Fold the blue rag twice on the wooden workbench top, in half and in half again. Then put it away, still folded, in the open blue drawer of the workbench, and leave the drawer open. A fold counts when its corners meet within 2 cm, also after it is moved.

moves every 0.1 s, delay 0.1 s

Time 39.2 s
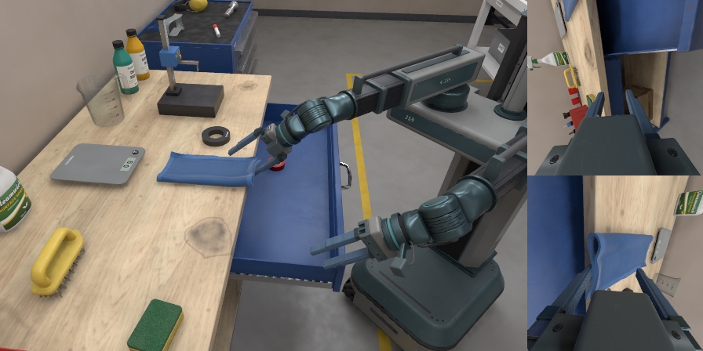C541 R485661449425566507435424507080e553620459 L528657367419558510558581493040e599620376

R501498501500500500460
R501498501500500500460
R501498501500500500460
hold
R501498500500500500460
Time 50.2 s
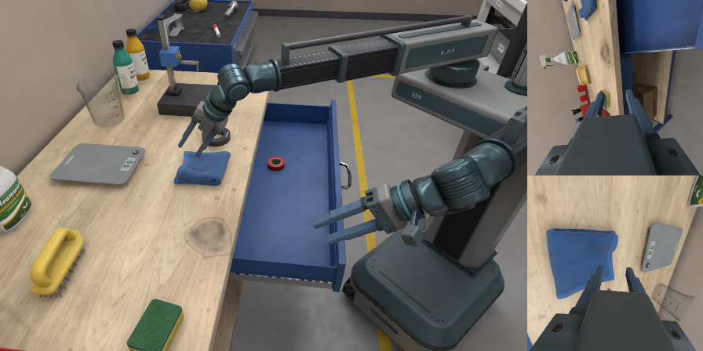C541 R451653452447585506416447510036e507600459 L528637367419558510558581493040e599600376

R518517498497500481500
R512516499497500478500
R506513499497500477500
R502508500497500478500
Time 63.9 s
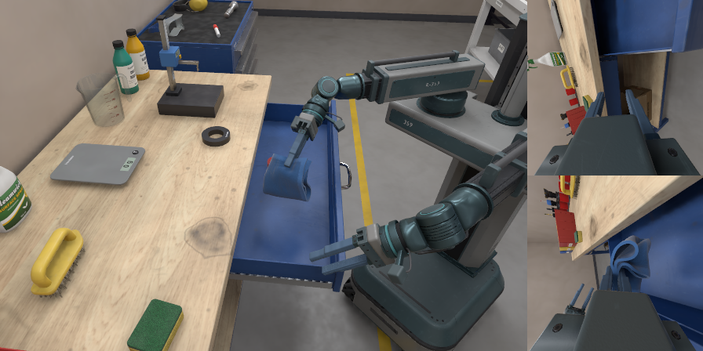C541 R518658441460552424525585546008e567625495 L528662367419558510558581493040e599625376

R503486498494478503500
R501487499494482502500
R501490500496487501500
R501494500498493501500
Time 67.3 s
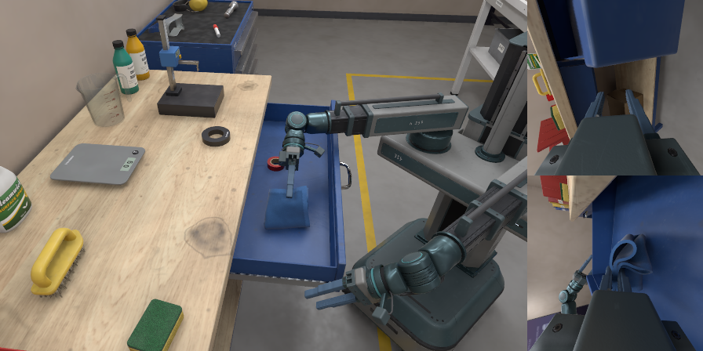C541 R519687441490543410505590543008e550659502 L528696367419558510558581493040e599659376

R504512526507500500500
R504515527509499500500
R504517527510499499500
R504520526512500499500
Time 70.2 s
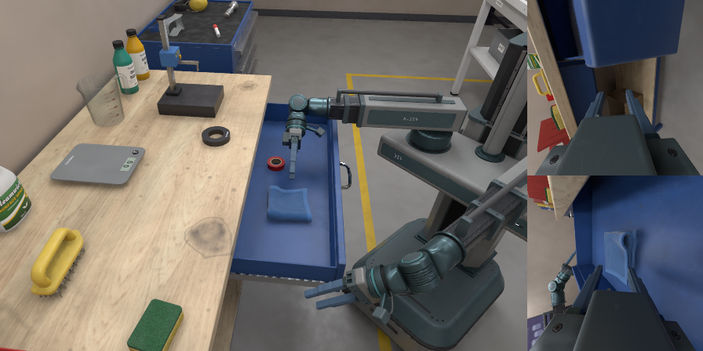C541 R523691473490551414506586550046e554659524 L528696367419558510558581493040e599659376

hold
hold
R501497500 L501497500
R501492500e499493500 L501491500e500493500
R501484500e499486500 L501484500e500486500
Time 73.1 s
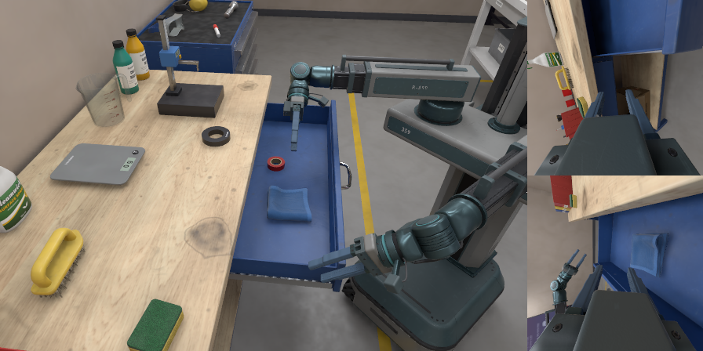C541 R523664473490550414506587550046e554632524 L528669367419558510558581493040e599632376

done
